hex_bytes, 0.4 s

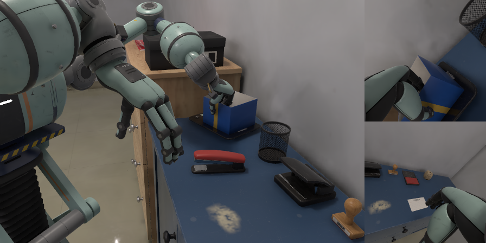R -59 238 439, 0 100 0, 85 0 -53, 96, tips 15 -12 123, 21 106 124, 4 106 125, -13 107 122. L 120 382 922, -12 92 38, -86 10 -50, 18, tips 15 -29 125, 21 -62 126, 4 -61 125, -13 -62 122. Camera 469, 0 42 91, 100 0 0

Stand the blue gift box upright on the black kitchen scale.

8008008008008008000008008008008008008008008008008008008007A87F1737800800800AE98008578008007878008007897FF80078B801
